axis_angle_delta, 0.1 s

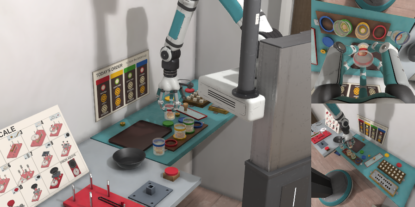R 481 126 157, 1 0 -100, 38 92 0, 48, tips 0 -32 146, 30 -10 146, 19 26 146, -19 26 146, -30 -10 146. Base. Camera -1065 1154 971, 78 -48 -40, -53 -85 -1

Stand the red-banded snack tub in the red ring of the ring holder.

position: -4.0 2.3 -0.4; rotation: 0.08 0.19 0.98 2.6; gripper: 3.3; thumb: 0.0 0.4 -0.1; index: -0.5 0.2 -0.2; middle: -0.3 -0.5 -0.2; ring: 0.3 -0.4 -0.2; little: 0.5 0.1 -0.2
